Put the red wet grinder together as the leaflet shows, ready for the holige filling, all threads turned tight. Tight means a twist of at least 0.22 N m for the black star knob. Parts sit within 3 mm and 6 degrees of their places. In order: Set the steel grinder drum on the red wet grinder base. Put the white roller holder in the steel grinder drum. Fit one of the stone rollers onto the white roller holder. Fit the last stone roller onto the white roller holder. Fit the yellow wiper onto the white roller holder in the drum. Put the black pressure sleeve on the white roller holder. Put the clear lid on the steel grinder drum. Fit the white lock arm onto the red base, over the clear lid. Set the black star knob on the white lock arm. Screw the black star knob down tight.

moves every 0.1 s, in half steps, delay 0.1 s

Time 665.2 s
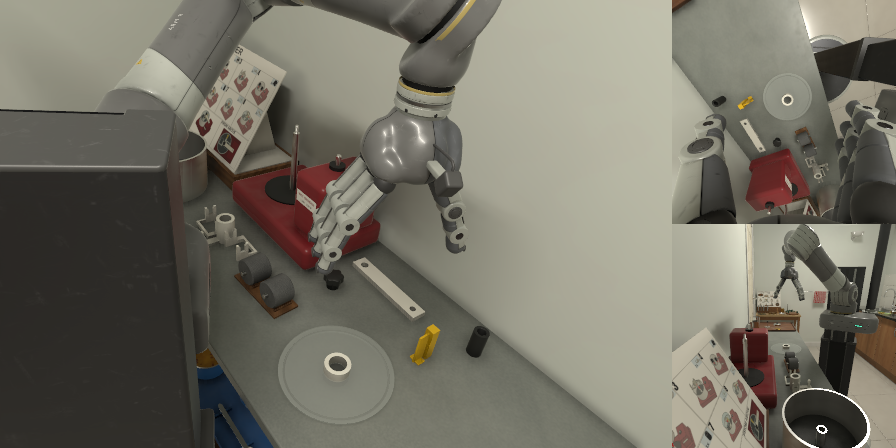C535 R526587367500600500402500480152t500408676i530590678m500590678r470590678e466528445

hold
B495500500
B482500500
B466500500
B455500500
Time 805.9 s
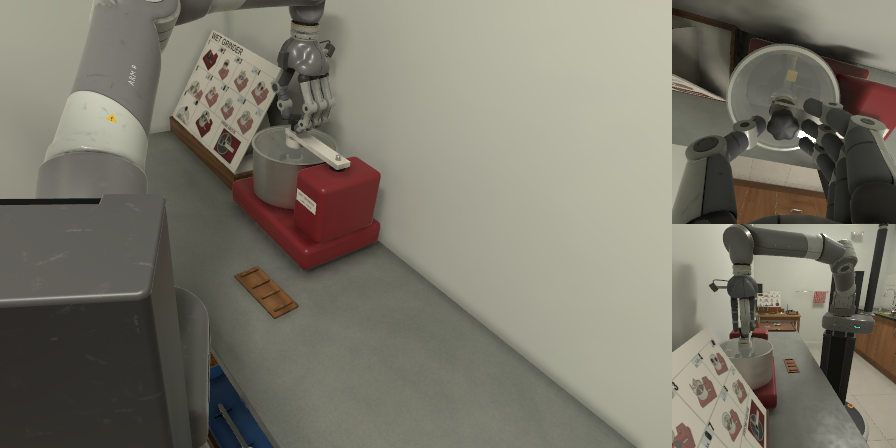C535 R488605505499600500582500442048t500463676i530534678m500534678r470534678e433540423

R500500500502392499500
R500500500502392499500
R500498500500392500500
R500498500500392500500
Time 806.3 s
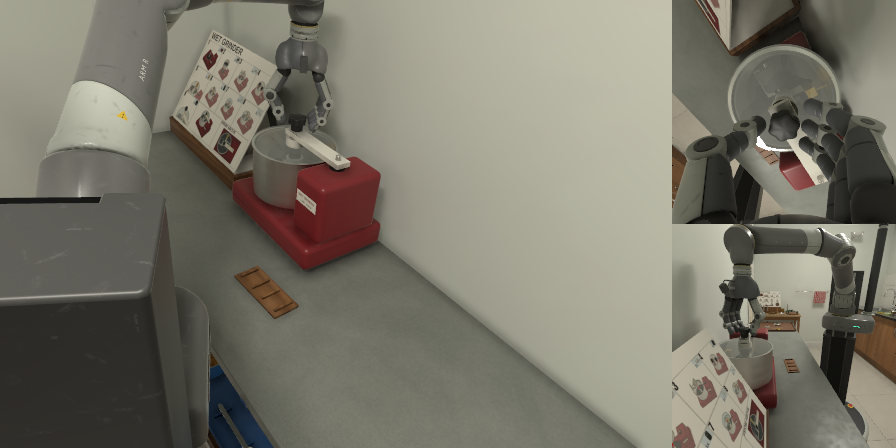C535 R488605505500600500598500522048t500463676i530534678m500534678r470534678e437533420

R500500500500392500500
R500500500500392500500e520488490
R500498500500392500500
R500500500500392500500
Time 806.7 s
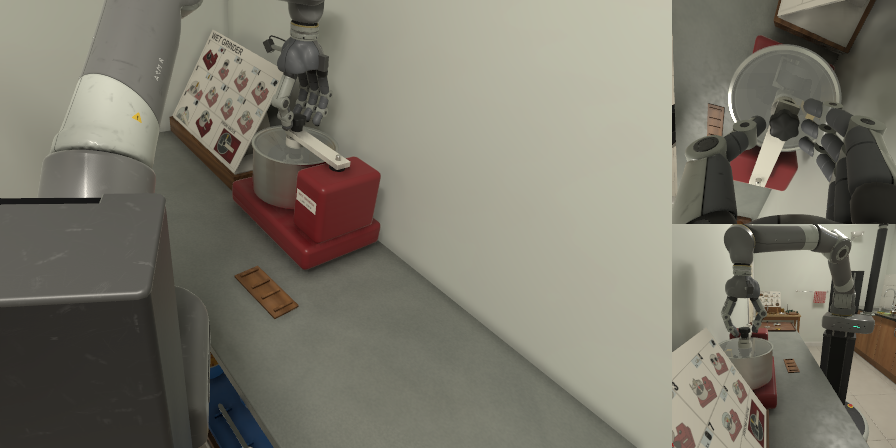C535 R488605505500600500548500588048t500463676i530534678m500534678r470534678e443529418

R500500500500392500500
R500500500500394500500
R500498500500396500500
R499500498500396500500
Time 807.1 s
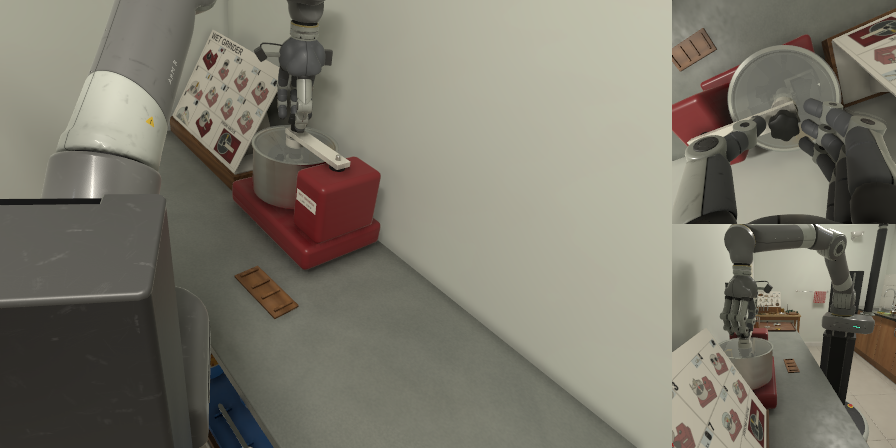C535 R488605505500600500468500595048t500463676i530534678m500534678r470534678e448526415

R499500498500398500500e515494493
R500500500500398500500
R498500501500396500500
R502498499500398500500
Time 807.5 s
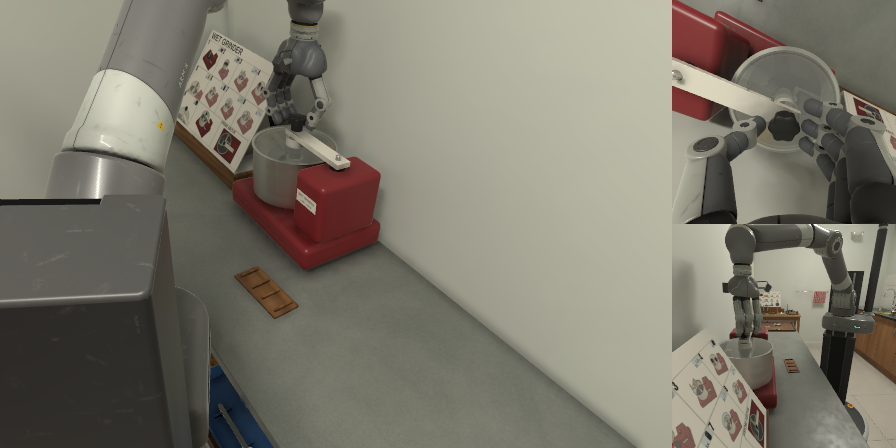C535 R488605505500600500406500533048t500463676i530534678m500534678r470534678e454524413

R501498497500398500500
R499500498500410500500
R498500501500450500500
R500500500500486500500
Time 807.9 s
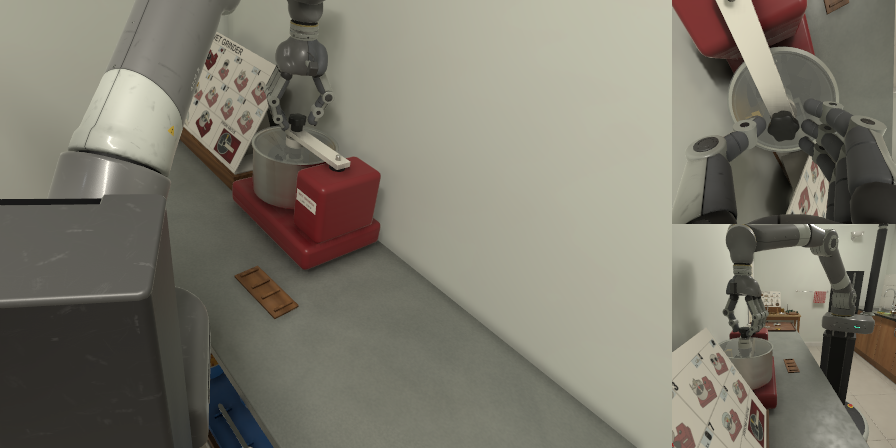C535 R488605505500600500407500464048t500463676i530534678m500534678r470534678e458523412

hold
hold
R500500500500504500500t500505500i500495500m500495500r500495500
R500500500500510500500
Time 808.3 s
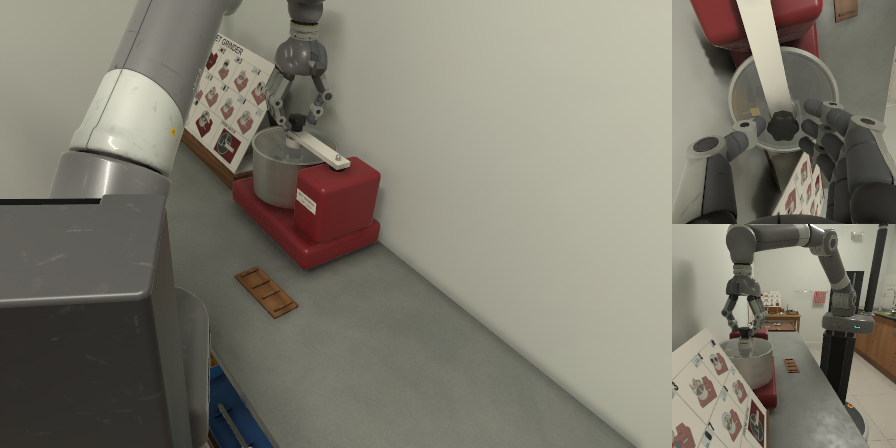C535 R488605505500600500408500462048t500463676i530534678m500534678r470534678e458523411

R500500500500522500500t500505500i500495500r500495500
R498500501500536500500t500505500i500496500m500495500r500496500
R498500501500564500500t500511497i500495499m500495499r500496499
R500500500500590500500t500521492i500491497m500490497r500491497
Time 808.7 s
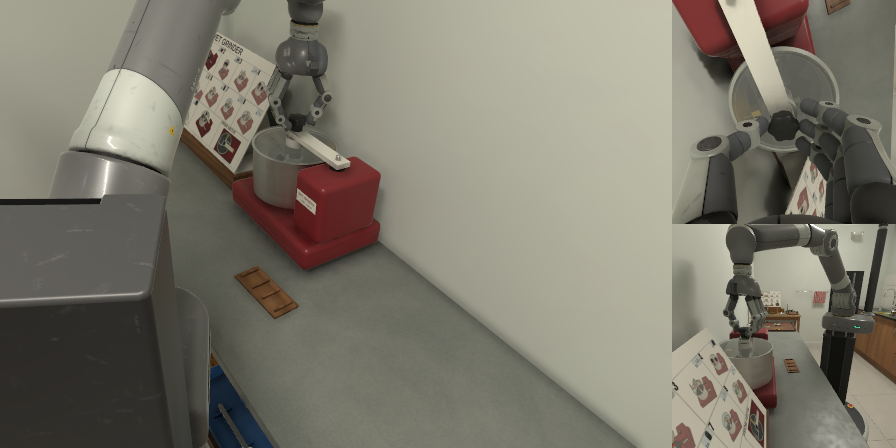C535 R488605505500600500401500485039t500467676i530528678m500530678r470528678e456523412

R500500500500602500500t500525490i500489496m500487496r500489496e473506509
R498500501500604500500t500520493i500494498m500488497r500493498
R496498500500604500500i500496499m500484496r500496499
R497498502500604500500t500515496i500500501r500500501
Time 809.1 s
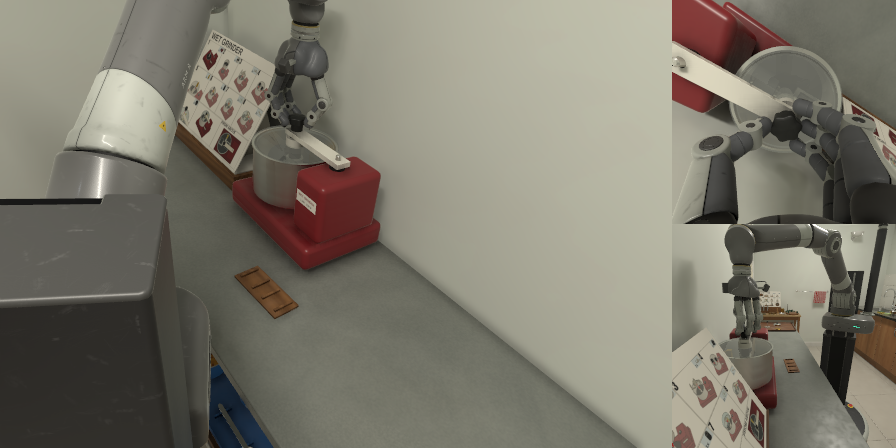C535 R488605505500600500419500559037t500472675i530518675m500532678r470518675e452525414

R498498504500602500500t500512497i500501501m500488498r500502501
R498498504499604498500t500510497i500503501m500489498
R499500503499604498500t500509497i500503501m500490498r500503501e471516513
R501500502500606500500t500507498i500504501m500491498r500504501
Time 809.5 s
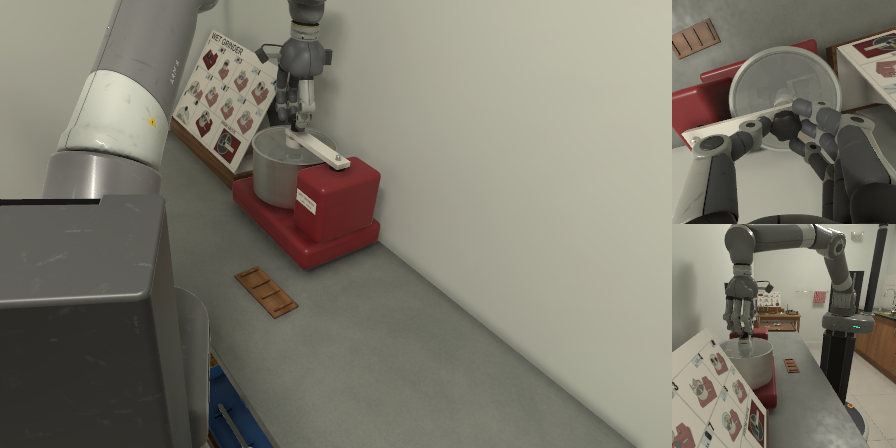C535 R488605505500600500486500599037t500471675i530520676m500532678r470520676e446527416

R501500502500608500500t500506498m500492498
R504500502499608498500m500491498
R503500501499608498500t500507498m500490498
R503500501500610500500t500510497i500499500m500490498r500499500e475522513
